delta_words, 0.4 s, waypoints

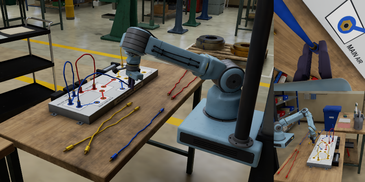R -30 607 1395, -11 99 -7, -55 0 83, 13. Base. Camera 685, 0 42 91, 100 -1 0

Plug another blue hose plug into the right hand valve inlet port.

R left 79 up 55 near 57 tipnear 14 ccw 5 tipleft 20 close 13 B500500500
